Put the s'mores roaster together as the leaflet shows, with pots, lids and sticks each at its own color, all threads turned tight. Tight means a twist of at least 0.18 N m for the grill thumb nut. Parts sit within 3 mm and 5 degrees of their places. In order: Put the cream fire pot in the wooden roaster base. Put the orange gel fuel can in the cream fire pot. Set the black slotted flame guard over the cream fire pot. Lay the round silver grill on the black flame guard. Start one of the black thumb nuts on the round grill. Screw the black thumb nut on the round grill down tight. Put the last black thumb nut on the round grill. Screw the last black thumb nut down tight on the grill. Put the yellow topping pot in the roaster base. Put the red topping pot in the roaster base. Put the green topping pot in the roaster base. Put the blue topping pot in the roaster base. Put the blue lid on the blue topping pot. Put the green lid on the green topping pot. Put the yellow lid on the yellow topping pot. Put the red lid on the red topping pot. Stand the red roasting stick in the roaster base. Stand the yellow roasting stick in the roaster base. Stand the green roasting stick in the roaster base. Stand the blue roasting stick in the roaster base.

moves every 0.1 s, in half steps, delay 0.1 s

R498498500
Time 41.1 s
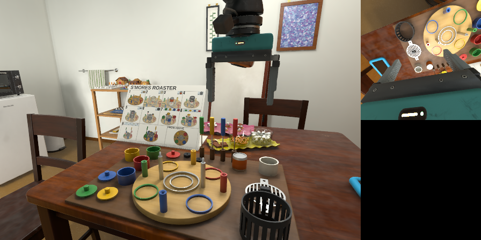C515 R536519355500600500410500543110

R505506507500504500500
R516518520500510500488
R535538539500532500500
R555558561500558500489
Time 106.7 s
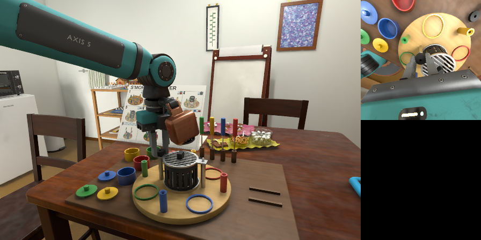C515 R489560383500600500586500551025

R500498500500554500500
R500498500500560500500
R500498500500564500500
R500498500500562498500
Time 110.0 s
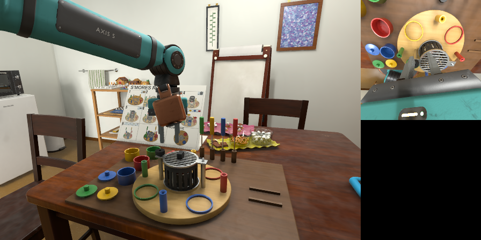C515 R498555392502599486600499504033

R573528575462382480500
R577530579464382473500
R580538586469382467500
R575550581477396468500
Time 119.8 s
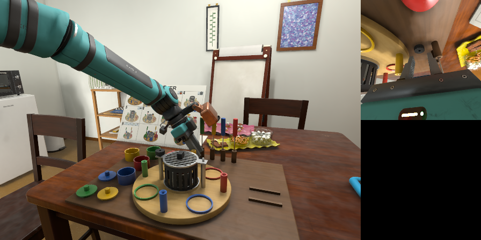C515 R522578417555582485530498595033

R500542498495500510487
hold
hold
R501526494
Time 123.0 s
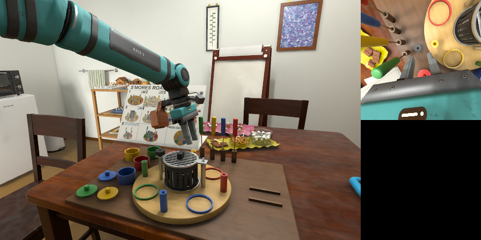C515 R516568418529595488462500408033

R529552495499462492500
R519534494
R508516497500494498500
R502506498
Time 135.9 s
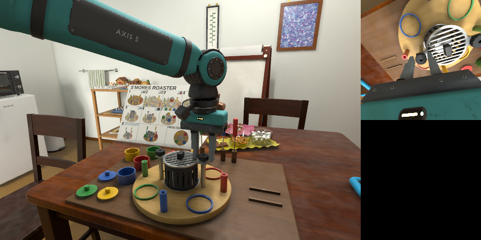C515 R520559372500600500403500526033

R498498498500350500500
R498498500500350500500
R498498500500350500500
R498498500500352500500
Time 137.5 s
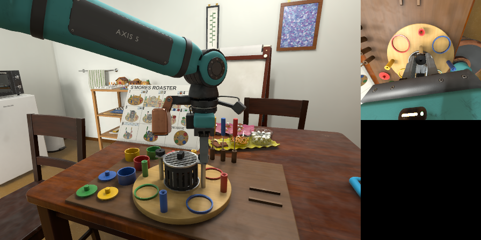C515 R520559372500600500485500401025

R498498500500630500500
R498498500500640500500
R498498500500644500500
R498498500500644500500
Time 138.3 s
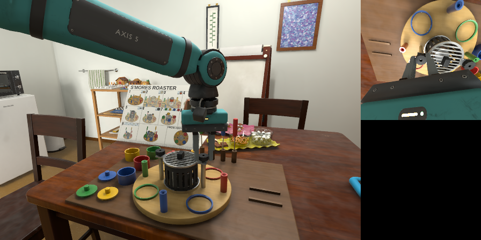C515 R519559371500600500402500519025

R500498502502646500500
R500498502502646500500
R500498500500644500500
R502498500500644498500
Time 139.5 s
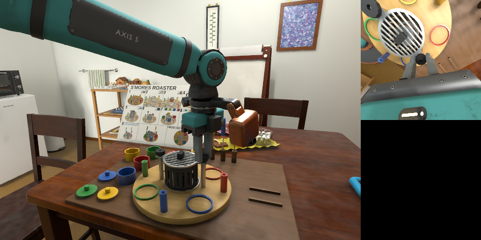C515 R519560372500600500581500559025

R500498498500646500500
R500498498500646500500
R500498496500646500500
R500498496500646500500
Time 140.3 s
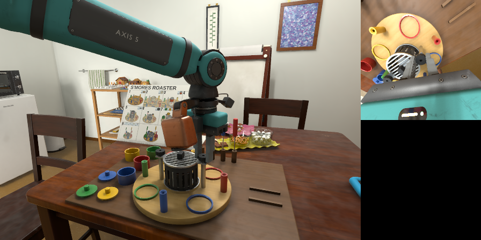C515 R520560372500600500571500429025

R498498498500504500500
hold
hold
R498498498500500500510
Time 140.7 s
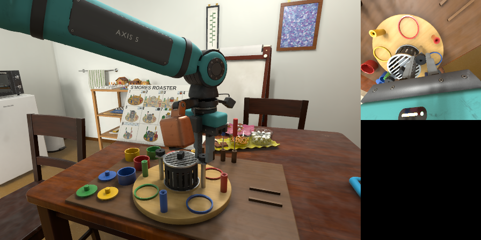C515 R520560372500600500568500427025

R498498498500500500507
hold
hold
R498498498500496500500
R498498498500480500500
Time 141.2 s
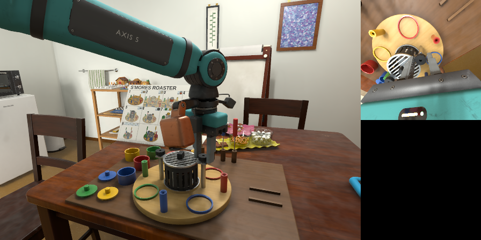C515 R520560372500600500568500427032

R498498500500458500500
R498498500500420500500
R498496500500388500500
R498496498500364498500
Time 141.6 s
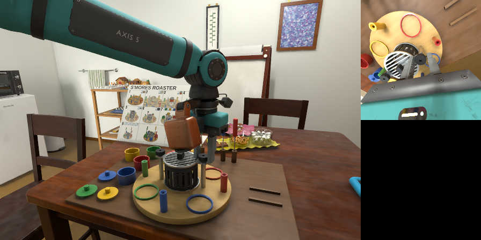C515 R520560372500600500585500448032

R498496498500354498500
R496498500500352498500
R496498500500350498500
R496498500500350498500
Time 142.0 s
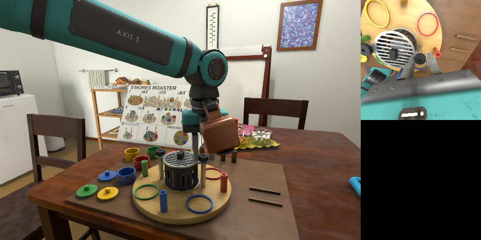C515 R520560372500600500597500525032

R498498500500350498500
R498498498500350498500
R498498500500350500500
R498496498500352500500
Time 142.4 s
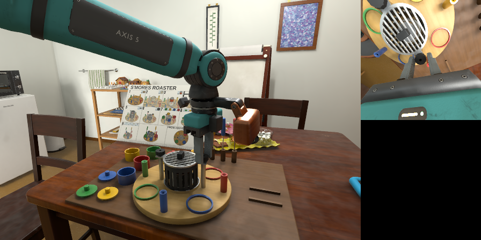C515 R520560372500600500555500583032

R498496500500352500500
R498498500500352498500
R498498500500350498500
R498498498500350500500
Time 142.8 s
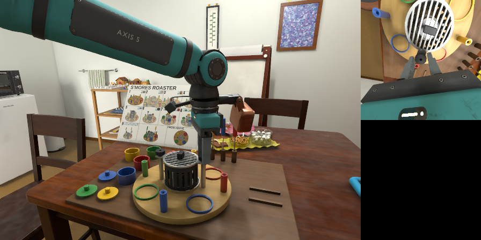C515 R520560372500600500476500597032

R498496498500350500500
R498498498500350500500
R498498500502350500500
R496498500500350500500
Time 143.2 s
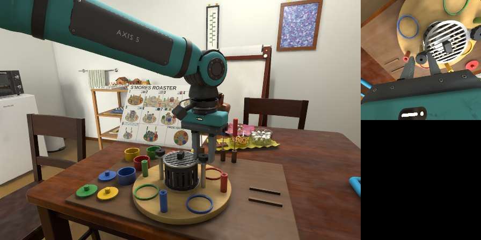C515 R520560372500600500407500538032

R498496500500350500500
R498496500500350500500
R498496498500352500500
R498498498500352500500
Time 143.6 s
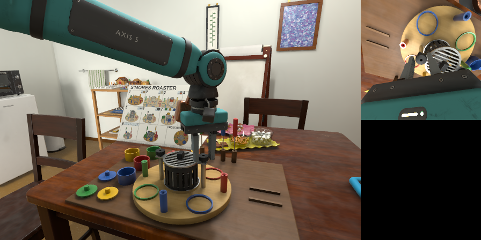C515 R520560372500600500410500456032

R498498498500352500500
R498498500500352500500
R498498500498380500500
R498498500498420500487
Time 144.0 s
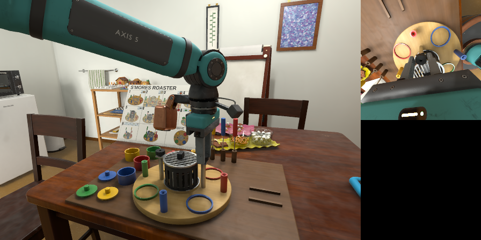C515 R520560372500600501461501408032

R498498500498458500500
hold
hold
R498498500500500500500
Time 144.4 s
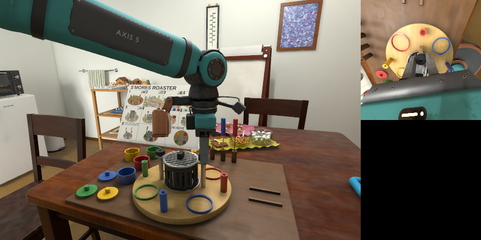C515 R520560372500600500497500400026

R498498500500516500500
R498498500500536500490
R498498500500572500500
R498498500500604500500
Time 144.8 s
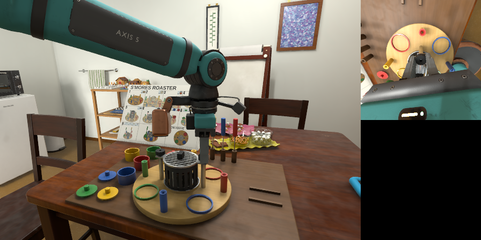C515 R520560372500600500486500401026

R498498500500630500500
R498498500500640500500
R498498500500644500500
R498498500500646500500
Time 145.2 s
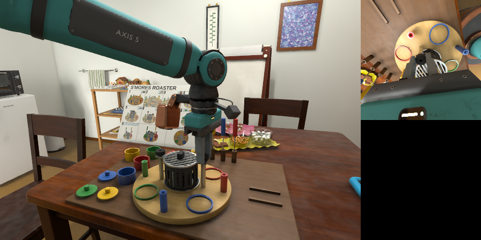C515 R520560372500600500433500426026

R498498500500646500500
R498498500500646500500
R500498502500646500500
R500498502500646500500
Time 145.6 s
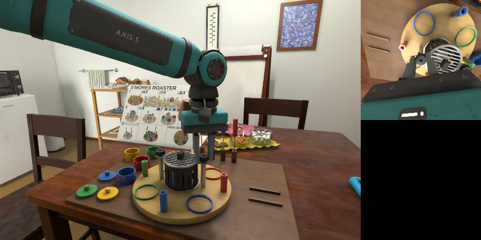C515 R519560371500600500400500497026

R500498502500646500500
R500498500502646498500
R500498500500646498500
R500498500500646498500
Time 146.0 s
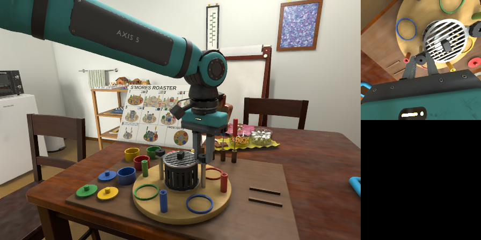C515 R519560372499600500436500577026

R502498500500646498500
R502498500500646498500
R502498500500644498500
R502498500500644498500
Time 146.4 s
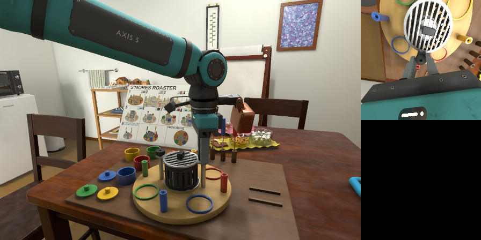C515 R519560372499600500511500599026

R502498498500646498500
R502498498498646498500
R500498498498646500500
R500498498498646500500
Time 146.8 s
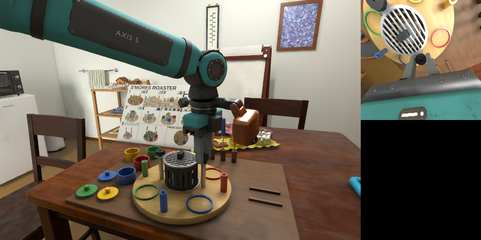C515 R519560372500600501573500569026

R500498498498646500500
R500498498498646500500
R500498496500646500500
R500498496500646500500
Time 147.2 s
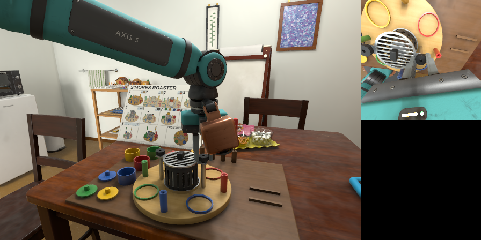C515 R519560372500600500600500495026

R498498498500626500500
R498498498500582500500
hold
R498498498500514500500
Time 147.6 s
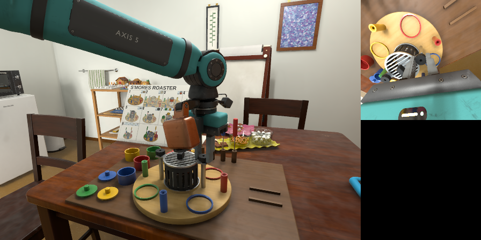C515 R520560372500600500571500429026

hold
hold
hold
R498498498500500500510
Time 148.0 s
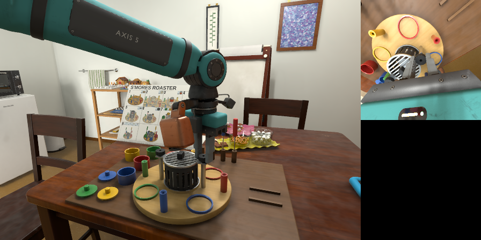C515 R520560372500600500568500427026

R498498498500500500507
hold
hold
R498496500500498500500
R498496500500482500500
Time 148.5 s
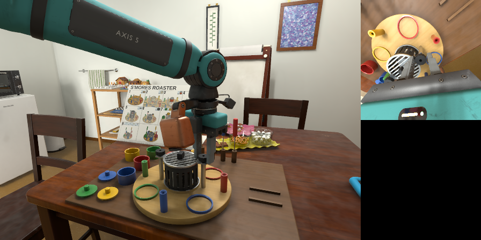C515 R520560372500600500568500427033

R498496500500460500500
R498498498500424500500
R498498498500390500500
R498498498500366500500
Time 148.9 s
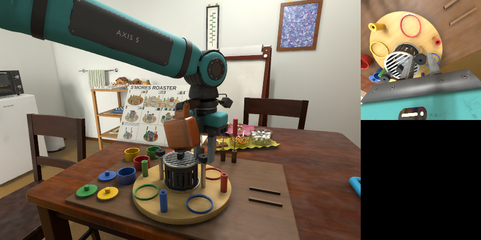C515 R520560372500600500580500440033

R496498500500354500500
R496498500500352500500
R496498500500350498500
R498498500500350498500
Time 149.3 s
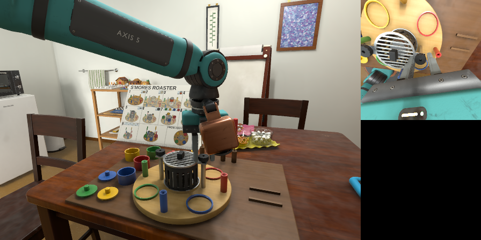C515 R520560372499600500599501513033

R498496498500350498500
R498496498500352498500
R498496498500352500500
R498498500500350500500
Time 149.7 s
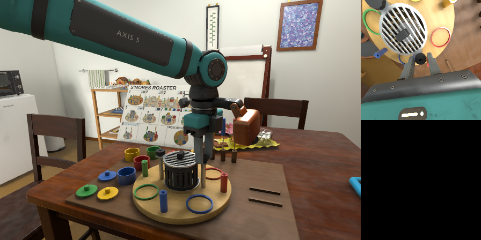C515 R520560372500600500548500588033

R498498500500350500500
R498498500500350500500
R498498498502350500500
R498498498502350500500
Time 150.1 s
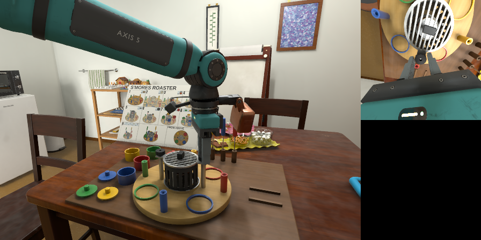C515 R520560372500600499478500597033

R498498500502350500500
R498496500500352500500
R498496500500352500500
R498496500500350500500
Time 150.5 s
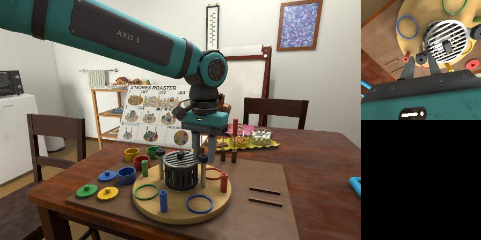C515 R520560372500600500413500549033

R498498498500350500500
R498498498500350500500
R498498498500350500500
R498498500500350500500
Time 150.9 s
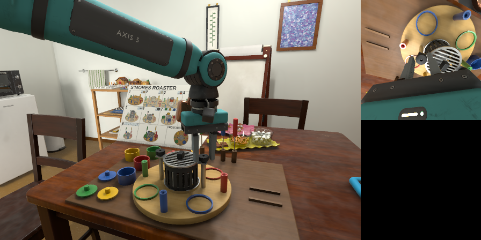C515 R520560372500600500405500468033

R496498500500350500500
R496498500500352500500
R498496500500378500500
R498496500500416500487
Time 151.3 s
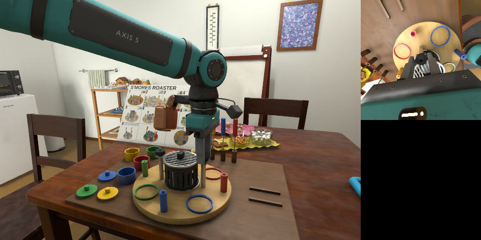C515 R520560372500600500469500405033

R498498500500456500500
hold
hold
hold
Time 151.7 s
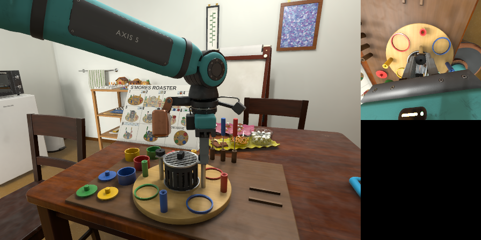C515 R520560372500600500496500400026

R498498500500514500500
R498498500500534500490
R498498500500568500500
R498498500500600500500
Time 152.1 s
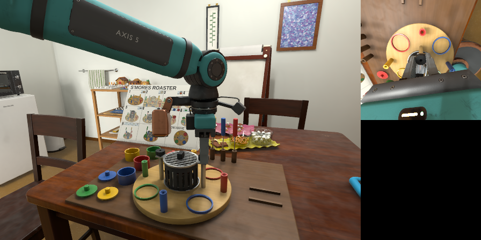C515 R520560372500600500486500401026

R498498500500626500500
R498498500500638500500
R498498500500644500500
R498498500500646500500
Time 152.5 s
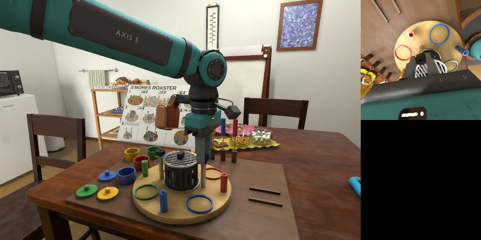C515 R520560372500600500435500424026

R498498500500646500500
R498498500500646500500
R498498500502644500500
R500498500502644500500
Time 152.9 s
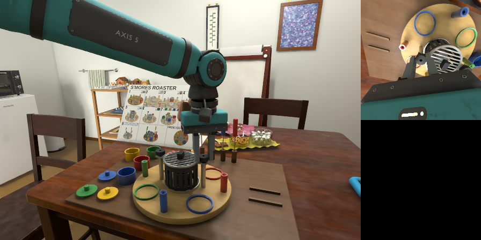C515 R519560372500600500400500505026

R500498500502646500500
R500498500502646500500
R500498500502646500500
R500498500502644500500
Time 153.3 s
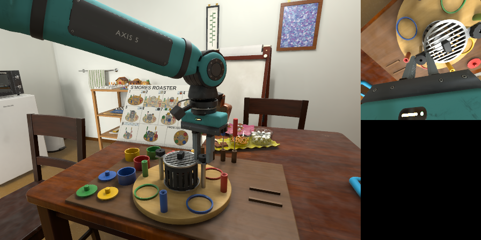C515 R519560372500600500434500575026

R500498500500644500500
R500498500500646500500
R500498500500646500500
R500498500500646498500
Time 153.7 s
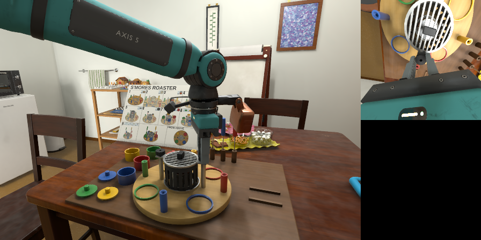C515 R519560372500600500509500600026

R500498498500644498500
R500498498500646498500
R500498498500646500500
R500498498500646500500
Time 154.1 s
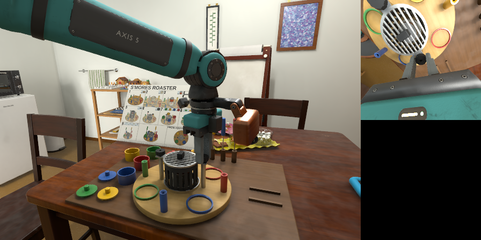C515 R519560372500600500571500570026

R500498498500644500500
R500498498500644500500
R500498498500644500500
R500498498500646500500
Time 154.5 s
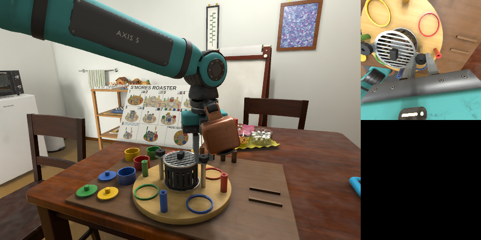C515 R519560372500600500600500497026

R498498498500630500500
R498498498500588500500
hold
R498498498
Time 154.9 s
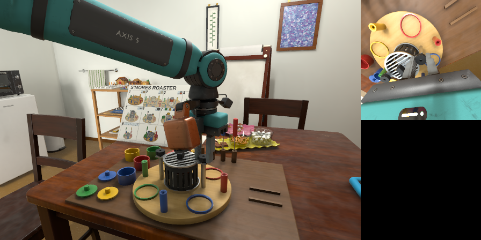C515 R520560372500600500573500432026

hold
hold
R498498498500500500510
R498498498500500500507
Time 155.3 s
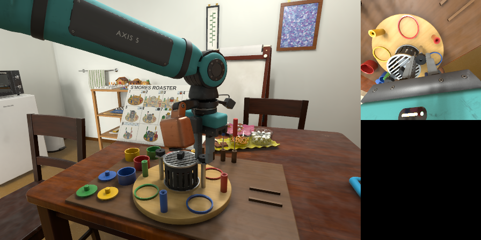C515 R520560372500600500568500427026

hold
hold
hold
R498498500500484500500
